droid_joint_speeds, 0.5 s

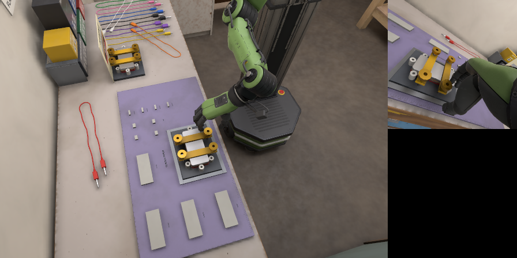R joints 15 42 78 -97 88, 432 -568 76, -3 -5 -100, -19 -98 5, 47, tips 15 16 124, 22 79 126, 4 77 125, -13 77 121. Torso joints 804. Base. Camera 795 -738 728, -49 15 -86, 28 96 1

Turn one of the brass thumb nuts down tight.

[0.38, -0.10, -0.44, 0.22, -0.15, 0.52, 0.000, 0.000, 0.000, 0.000, 0.000, 0.000, 0.001, 0.002, 0.001, 0.000, 0.003, 0.001, 0.000, 0.000, 0.000, 0.000]
